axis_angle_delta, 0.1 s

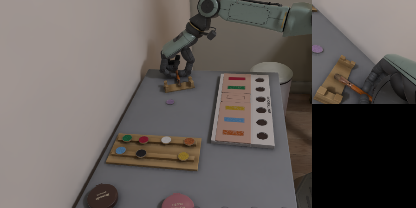R 705 -101 0, 0 4 -100, 98 19 0, 0, tips 22 42 128, 25 67 130, 8 52 89, -13 48 79. Base. Camera 546 811 548, 21 -79 -58, -98 -19 -11

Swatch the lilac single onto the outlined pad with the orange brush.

position: 0.0 0.0 0.0; thumb: 0.1 0.4 -0.2; index: 0.1 -0.4 -0.3; middle: 0.0 -0.1 -0.4; ring: 0.0 0.0 -0.4
base: 0.0 0.0 0.0
